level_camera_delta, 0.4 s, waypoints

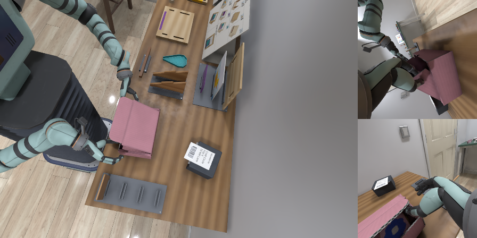R -129 722 167, 79 52 32, 35 4 -94, 45, tips 13 12 105, 19 72 105, 6 67 105. L -74 743 373, 76 48 -44, 50 0 86, 0, tips 14 -36 102, 17 -45 105, 3 -44 104. Base. Camera 840, 13 91 38, 99 -14 0

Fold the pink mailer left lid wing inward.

R544473457514456528535t500478499i499516500m497522500 L501504500501500501500t503475486i499522487m501510494 B500500500
